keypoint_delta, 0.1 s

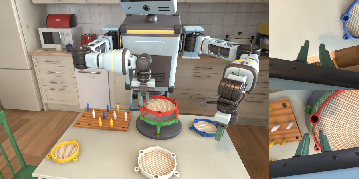R 43 432 794, 0 100 -1, 99 0 -11, 26. L 344 473 585, 0 100 0, 62 0 79, 26. Base. Camera 673, 0 41 91, 100 0 0

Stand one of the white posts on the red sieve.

R500488500495500500504500500 L500500500 B500500500
